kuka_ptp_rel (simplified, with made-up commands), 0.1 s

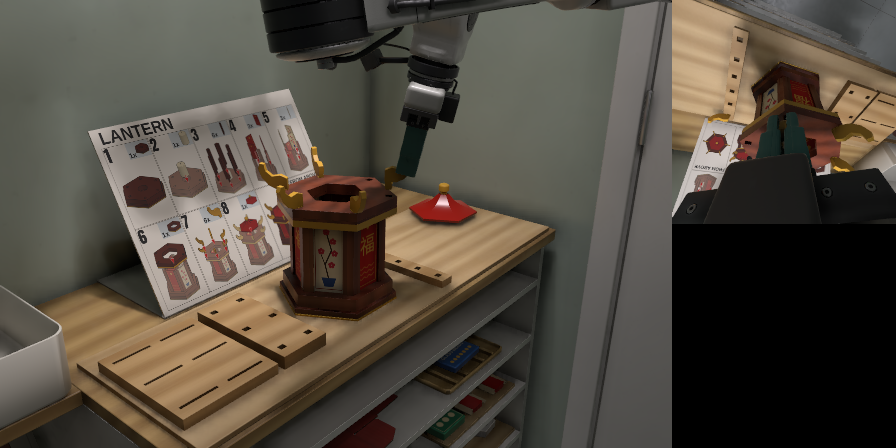R joints -60 83 99 133 -67 -91 76, 651 0 227, 18 10 -98, -50 87 0, 7. Torso joints 524. Base. Camera 92 784 527, 62 -69 -38, -75 -66 -1

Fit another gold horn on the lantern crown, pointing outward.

PTP_REL {A1 0.01, A2 -0.28, A3 0.50, A4 -0.01, A5 0.54, A6 0.14, A7 -0.11}
GRIP(0.4)
